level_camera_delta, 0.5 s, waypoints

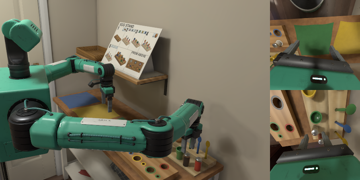R 269 636 932, 0 100 0, 81 0 59, 48. L -143 562 1217, 0 100 0, -39 0 92, 110. Base. Camera 741, 1 35 93, 100 -3 0

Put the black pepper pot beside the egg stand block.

R502552499500500500500 L500500500500500500500
